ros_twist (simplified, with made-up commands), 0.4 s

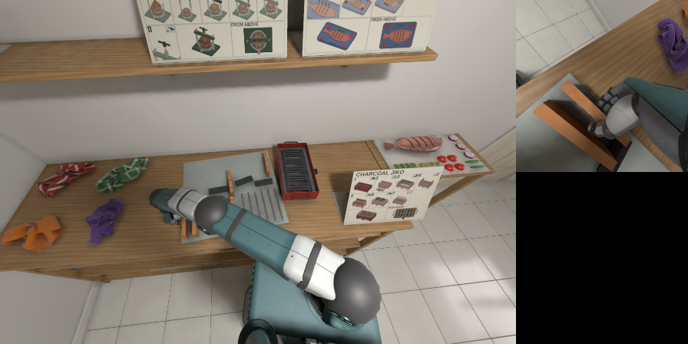R 307 583 59, 25 -48 -84, -26 80 -54, 36, tips 15 22 125, 21 72 126, 4 72 126. Base. Head 7 55. Camera 12 182 953, 57 7 -82, 12 -99 0

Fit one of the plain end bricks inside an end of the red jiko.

twist: {linear: {x: 0.000, y: 0.000, z: 0.000}, angular: {x: 0.00, y: 0.00, z: 0.00}}
gripper: {position: 0.009}
thumb: {thumb_x: 0.000, thumb_y: 0.021, thumb_z: 0.000}
index: {index_x: 0.000, index_y: -0.026, index_z: 0.000}
middle: {middle_x: 0.000, middle_y: -0.022, middle_z: 0.000}
cmd_vel: {linear: {x: 0.000, y: 0.000}, angular: {z: 0.000}}
head: {pan: 0.00, tilt: 0.00}
